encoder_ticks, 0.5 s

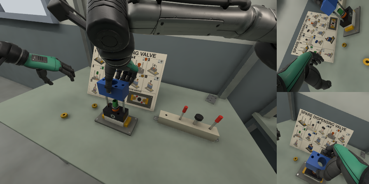R joints 140 32 -96 118 81 -93 124, 494 -29 202, 19 25 -95, 82 -57 2, 44, tips 15 14 124, 21 73 125, 4 74 125, -13 74 122, -28 73 109. L joints 79 37 -31 79 79 -83 -59, 672 208 136, 39 1 -92, -21 97 -8, 70, tips 15 -5 125, 21 -89 126, 4 -89 125, -12 -90 122, -28 -91 109. Torso joints 145. Base. Head -16 22. Camera 206 -25 376, 77 -25 -59, -26 -96 7
3642,2415,952,3392,2968,994,3464,44,15,14,124,21,73,125,4,74,125,-13,74,122,-28,73,109,2942,2468,1700,2943,2948,1108,1378,70,15,-5,125,21,-89,126,4,-89,125,-12,-90,122,-28,-91,109,145,0,0,2048,1868,2294

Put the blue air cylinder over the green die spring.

3635,2415,949,3397,2963,997,3474,29,15,48,116,21,56,121,4,64,123,-12,70,121,-29,72,109,2942,2468,1700,2944,2948,1109,1378,70,15,-4,125,21,-89,126,4,-89,125,-12,-90,122,-28,-92,109,145,0,0,2048,1869,2294
